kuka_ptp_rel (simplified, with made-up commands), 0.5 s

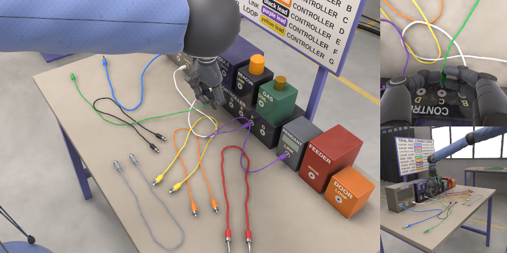R joints 81 41 -107 82 -64 -8 54, 851 -340 45, 9 -3 -100, 23 97 -1, 4, tips 0 -15 159, 15 9 160, -15 13 161. Torso joints 854. Base. Camera 93 -925 874, 53 47 -70, 66 -75 0

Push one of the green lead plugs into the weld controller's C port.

PTP_REL {A1 -0.06, A2 -0.65, A3 0.04, A4 -1.99, A5 0.18, A6 0.93, A7 -1.93}
GRIP(0.0)
